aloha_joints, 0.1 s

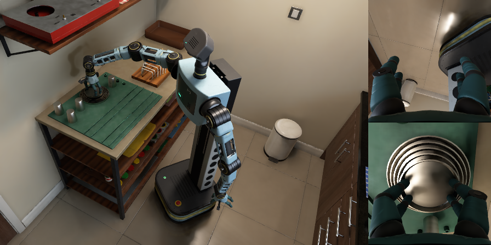R joints 77 63 -95 49 -84 73 -127, 491 -571 895, 0 0 -100, 39 -92 0, 74, tips 18 -46 132, 19 44 131, -19 45 132, -19 -45 131. L joints -12 32 -77 41 -120 16 -23, -63 328 481, -31 -5 -95, 70 -68 -19, 112, tips 19 66 131, 19 -66 131, -19 -66 131, -19 66 131. Torso joints 748. Base. Camera 705 936 2128, -38 -59 -72, -89 45 10
[-0.204, 0.557, -1.341, 0.720, -2.097, 0.281, -0.397, 1.00, 0.019, 0.066, 0.131, 0.019, -0.066, 0.131, -0.019, -0.066, 0.131, -0.019, 0.066, 0.131, 1.342, 1.101, -1.662, 0.857, -1.457, 1.280, -2.225, 0.66, 0.018, -0.046, 0.132, 0.019, 0.044, 0.131, -0.019, 0.045, 0.132, -0.019, -0.045, 0.131, 0.748, 0.000, 0.000, 0.000]

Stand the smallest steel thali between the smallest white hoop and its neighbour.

[-0.204, 0.557, -1.341, 0.720, -2.096, 0.280, -0.398, 1.00, 0.019, 0.066, 0.131, 0.019, -0.066, 0.131, -0.019, -0.066, 0.131, -0.019, 0.066, 0.131, 1.380, 1.125, -1.656, 0.892, -1.475, 1.319, -2.210, 0.84, 0.018, -0.053, 0.130, 0.019, 0.057, 0.129, -0.019, 0.057, 0.130, -0.019, -0.057, 0.130, 0.748, 0.000, 0.000, 0.000]
